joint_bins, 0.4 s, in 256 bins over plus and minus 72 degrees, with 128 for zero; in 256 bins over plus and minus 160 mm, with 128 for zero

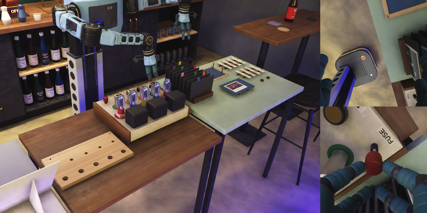R joints 87 7 -100 87 79 -69 -51, 461 83 147, 17 15 -97, -69 73 -1, 19, tips 18 -17 131, 19 18 131, -19 9 128, -19 -9 128. L joints 101 90 -85 117 -83 104 6, 372 400 305, 0 0 -100, 93 -37 0, 112, tips 19 66 131, 19 -66 131, -19 -66 131, -19 66 131. Torso joints 733. Base. Camera 1570 -1032 952, -57 62 -54, 70 71 7

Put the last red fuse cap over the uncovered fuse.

124 127 126 125 125 131 128 7 128 129 127 128 126 127 128 126 127 128 130 127 128 128 128 128 128 128 128 255 128 128 128 128 128 128 128 128 128 128 128 128 128 128 128 128
